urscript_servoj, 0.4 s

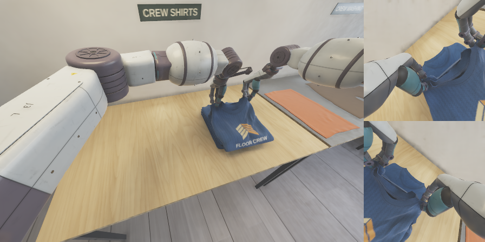R joints 128 62 -107 83 96 -61 2, 795 -464 169, -25 -7 -97, 92 30 -26, 0, tips 23 52 152, 30 72 155, 6 66 151. L joints 120 0 -96 74 72 -81 79, 764 -255 164, -27 -1 -96, -96 -5 27, 0, tips 21 -51 151, 30 -70 154, 6 -70 153. Torso joints 430. Base. Head -5 45. Camera 220 -7 586, 70 -6 -71, -9 -100 0
servoj([2.2408, 1.0840, -1.8738, 1.4494, 1.6721, -1.0569, 0.0362]) # right
rq_move(255) # right
set_thumb([0.023, 0.052, 0.152]) # right
set_index([0.030, 0.072, 0.155]) # right
set_middle([0.006, 0.066, 0.151]) # right
servoj([2.0910, -0.0002, -1.6671, 1.2909, 1.2585, -1.4088, 1.3821]) # left
rq_move(255) # left
set_thumb([0.021, -0.051, 0.151]) # left
set_index([0.030, -0.070, 0.154]) # left
set_middle([0.006, -0.070, 0.153]) # left
set_torso([0.430])
set_base([0.000, 0.000, 0.0000])
set_head([-0.0887, 0.7858])

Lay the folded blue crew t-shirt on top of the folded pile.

servoj([2.1846, 0.9787, -1.8883, 1.3047, 1.7093, -1.0581, -0.0121]) # right
set_thumb([0.025, 0.071, 0.143]) # right
set_index([0.029, 0.055, 0.148]) # right
set_middle([0.006, 0.064, 0.151]) # right
servoj([2.0155, -0.0369, -1.6316, 1.1296, 1.2590, -1.3987, 1.2594]) # left
set_thumb([0.025, -0.071, 0.143]) # left
set_index([0.029, -0.057, 0.149]) # left
set_middle([0.006, -0.065, 0.151]) # left
set_torso([0.432])
set_base([0.000, 0.000, -0.0005])
